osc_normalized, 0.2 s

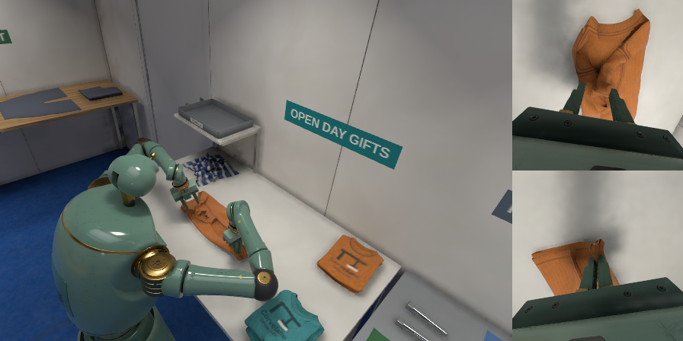R 471 -191 48, 0 0 -100, -100 -1 0, 5. L 451 133 80, 29 -3 -96, 92 -26 29, 44. Base. Camera -35 -826 997, 56 61 -56, 76 -65 5

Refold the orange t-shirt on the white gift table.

[-0.031, -0.001, -0.020, 0.000, 0.000, 0.000, 1.00, 0.000, 0.000, 0.000, 0.000, 0.000, 0.000, 0.20, 0.000, 0.000, 0.000]
